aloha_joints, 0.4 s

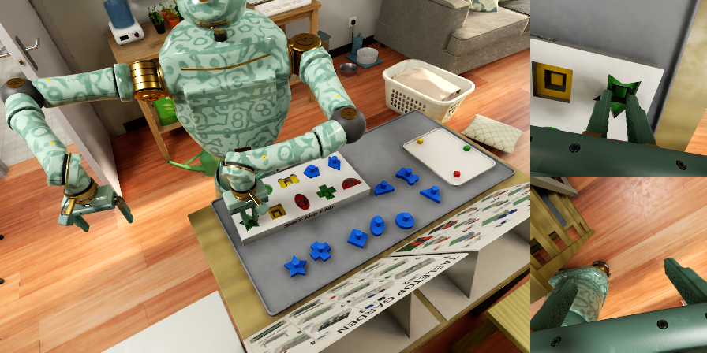R joints 151 74 -146 116 -110 91 -173, 439 -400 121, 0 0 -100, 1 -100 0, 110. L joints 95 11 -93 95 114 -104 130, 471 -15 57, 0 -1 -100, 22 -97 1, 20. Torso joints 218. Base. Camera 1004 6 789, -68 5 -73, 17 98 -9
[1.661, 0.184, -1.616, 1.650, 1.988, -1.817, 2.268, 0.18, 2.637, 1.284, -2.546, 2.019, -1.924, 1.589, -3.011, 1.00, 0.218, 0.000, 0.000, 0.000]

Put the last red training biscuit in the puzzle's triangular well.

[1.694, 0.395, -1.612, 1.845, 2.017, -1.827, 2.223, 0.18, 2.638, 1.285, -2.546, 2.020, -1.925, 1.590, -3.011, 1.00, 0.218, 0.000, 0.000, 0.000]
